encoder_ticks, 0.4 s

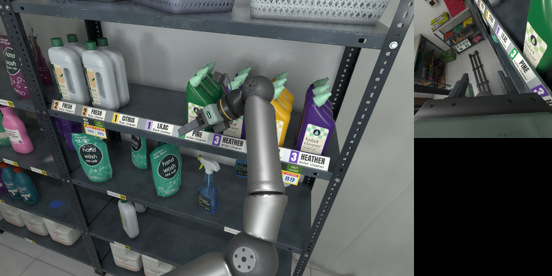R joints 73 58 123 75 -14 100 -27, 431 -53 865, -2 77 -63, 92 -24 -32, 62. Torso joints 471. Base. Camera -145 -289 1240, 80 26 -54, 33 -94 3
2882,2713,3446,2898,1892,3186,1743,62,471,0,0,2048

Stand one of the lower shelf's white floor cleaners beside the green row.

2885,2780,3445,2987,2007,3224,1779,62,471,0,0,2048
